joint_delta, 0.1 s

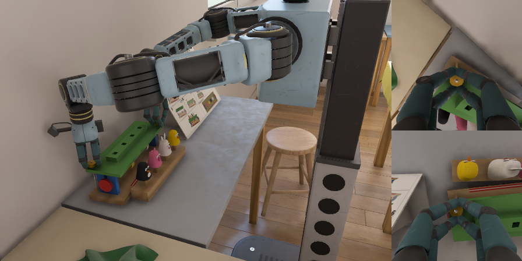R joints 84 11 -102 79 -93 76 159, 481 3 123, 0 1 -100, 2 100 1, 0, tips 19 -2 127, 19 9 132, -19 6 130, -19 -3 128. L joints 85 47 -103 78 -90 74 -21, 542 294 123, 0 0 -100, 62 -79 0, 0, tips 19 4 128, 19 -8 131, -19 -6 130, -19 7 130. Torso joints 724. Base. Camera -39 902 631, 34 -81 -47, -93 -37 -3

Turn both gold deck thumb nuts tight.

R500501500500500500498515t500487504i500507499m500510501r500488503 L500500500499501500500514t500511503i500493500m500491501r500509501 B500500500
